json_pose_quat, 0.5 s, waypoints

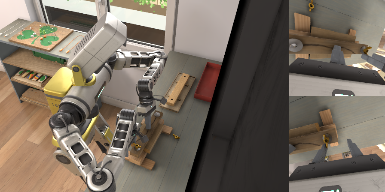R 277 -116 126, 0 0 -100, -16 -99 0, 64. L 320 36 115, 20 -40 -90, -19 -91 36, 0. Base. Camera 532 -759 1115, -20 69 -69, 96 28 0
{"right": {"position": [0.277, -0.116, 0.126], "rotation": [0.001, 0.997, -0.078, 0.001], "gripper": 0.064}, "left": {"position": [0.320, 0.036, 0.115], "rotation": [0.194, 0.971, -0.076, 0.117], "gripper": 0.000}, "base": [0.000, 0.000, 0.000]}

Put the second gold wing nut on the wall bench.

{"right": {"position": [0.304, -0.094, 0.125], "rotation": [0.000, 0.997, -0.078, -0.003], "gripper": 0.050}, "left": {"position": [0.319, 0.037, 0.101], "rotation": [0.187, 0.974, -0.075, 0.108]}}
